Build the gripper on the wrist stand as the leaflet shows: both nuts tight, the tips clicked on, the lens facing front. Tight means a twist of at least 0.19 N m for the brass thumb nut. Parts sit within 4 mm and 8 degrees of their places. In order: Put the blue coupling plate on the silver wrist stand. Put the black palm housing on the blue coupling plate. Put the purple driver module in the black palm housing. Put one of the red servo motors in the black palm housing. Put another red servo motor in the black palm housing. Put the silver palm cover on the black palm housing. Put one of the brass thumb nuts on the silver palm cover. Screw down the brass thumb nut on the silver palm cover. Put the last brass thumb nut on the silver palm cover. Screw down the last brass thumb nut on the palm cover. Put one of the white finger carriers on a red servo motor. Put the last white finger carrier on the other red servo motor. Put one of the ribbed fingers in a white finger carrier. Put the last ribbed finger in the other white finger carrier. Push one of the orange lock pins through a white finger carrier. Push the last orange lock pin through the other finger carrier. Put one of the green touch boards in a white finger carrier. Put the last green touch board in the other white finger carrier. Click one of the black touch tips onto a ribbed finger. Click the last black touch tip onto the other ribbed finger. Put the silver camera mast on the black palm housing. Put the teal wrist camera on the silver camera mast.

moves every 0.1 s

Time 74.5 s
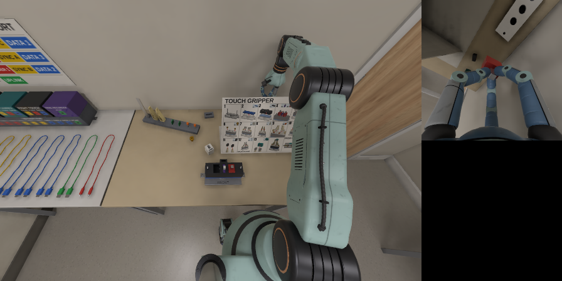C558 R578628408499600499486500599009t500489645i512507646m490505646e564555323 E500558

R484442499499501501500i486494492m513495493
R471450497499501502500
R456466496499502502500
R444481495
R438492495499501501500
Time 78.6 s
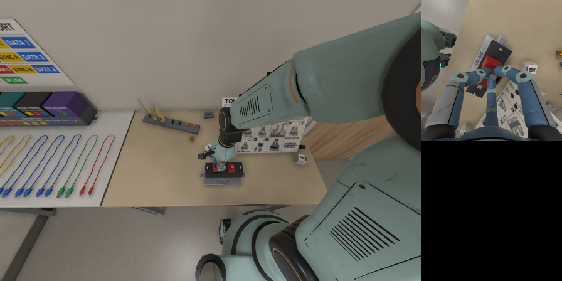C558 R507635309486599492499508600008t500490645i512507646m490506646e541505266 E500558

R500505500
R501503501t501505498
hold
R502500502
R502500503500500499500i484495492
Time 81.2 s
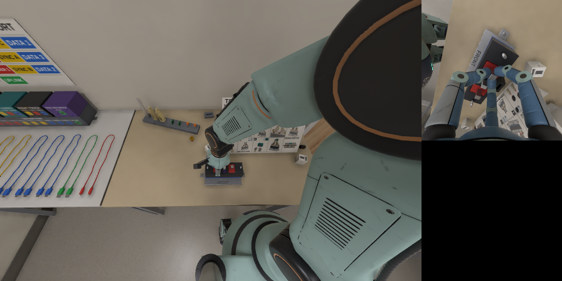C558 R505646309498600500500500600008t500490645i512507646m490506646e534508272 E500558

Rt501504498
Rt501504498
Rt501504498
Rt501504498
Rt500503498i488497494m511497494
Rt500501499i496499498m504499498
Rt500499500i501501500m499501500
Rt500497500i503502500m497502500
Rt500495500i504503500m496503500
Rt500490501i508505500m491506500
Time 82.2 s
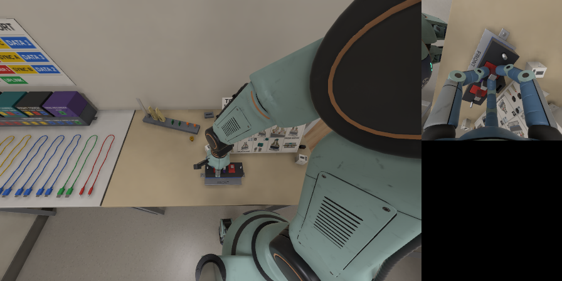C558 R505646309498600500500500600017t500485645i516509646m486508646e534509273 E500558

Ri505504500m493504500
Ri503502501
hold
Rt500499500
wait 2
R500487500
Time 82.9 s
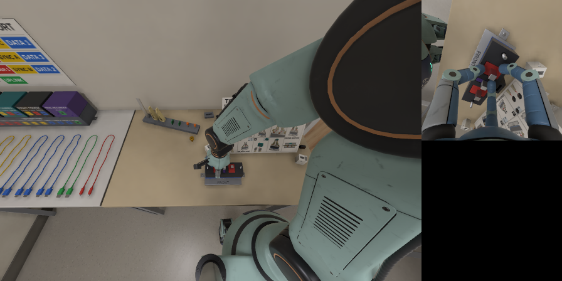C558 R506646308498600500500500600030t500477646i520512647m480511646e534509273 E500558

R499474502500501500500t500498500i501501499m498501500
R494468510500504500500
R486471521500507500500t500496500i503502500m497502500
R476482536500508499500
R469495547500508499500t500496500i504502500m497502500
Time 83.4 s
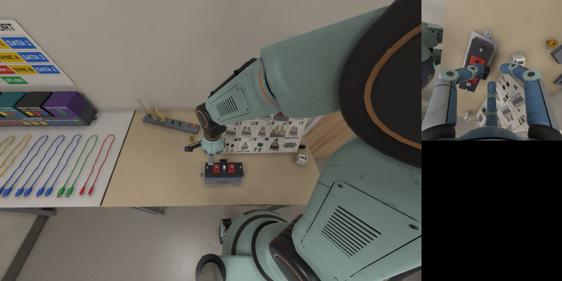C558 R498632320499600500510500600037t500473646i523513646m477513646e536507269 E500558

R466500553500509500500
R466501553500509500500t500496500i504502500m496502500
R467501551500509500500
R466500552500509500500t500496500i504502500m496502500
R466500553501509501500t500497500
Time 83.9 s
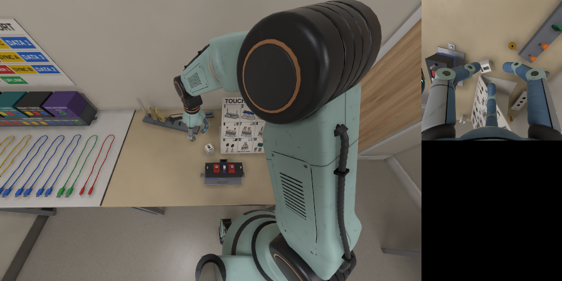C558 R479632348500600499526501596048t500468646i527516646m472516646e523520288 E500558

R466501552501508501500t500496500i504502500m496503500
R467501553501509500500t500497500
R472501553501510500500t500494500i505503500m495503500
R489501554501511500500
R510501553501512501500t500494500i505503500m495503500
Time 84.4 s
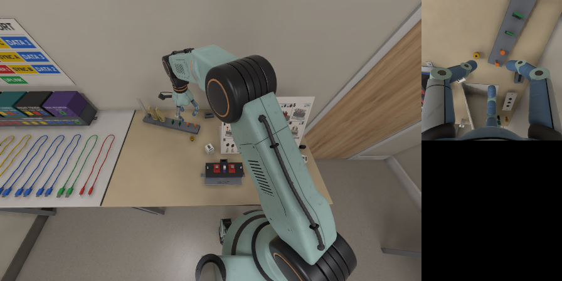C558 R468632377500600499544501590061t500461647i533519646m467519646e512542306 E500558

R533500542501512501500t500497500
R550500529501511500500t500496500i504503500m496502500
R559499520501510500500i503502500
R559500516501509500500t500496500i504502500m496502500
R560500515500508500500t500497500
